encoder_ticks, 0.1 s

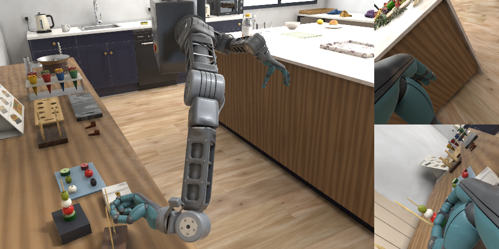R joints -29 77 -75 43 -58 94 51, -286 -693 104, -99 -9 -5, -9 100 1, 0, tips 18 37 106, 19 51 108, 6 44 66, -10 42 58. L joints 60 24 -77 117 28 -98 81, 459 -6 169, 0 0 -100, -100 0 0, 96, tips 15 12 123, 21 -106 124, 4 -106 125, -13 -107 122. Torso joints 382. Base. Camera -175 -1371 632, 14 90 -41, 99 -17 -4
1723,2920,1195,2538,1385,3119,2629,0,18,37,106,19,51,108,6,44,66,-10,42,58,2727,2323,1172,3380,2363,937,2965,96,15,12,123,21,-106,124,4,-106,125,-13,-107,122,382,0,0,2048

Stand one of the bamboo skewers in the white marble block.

1687,2981,1189,2614,1424,3095,2629,0,17,41,104,20,47,105,6,44,64,-10,42,58,2727,2323,1173,3380,2363,937,2965,96,15,12,123,21,-106,124,4,-106,125,-13,-107,122,382,0,0,2048
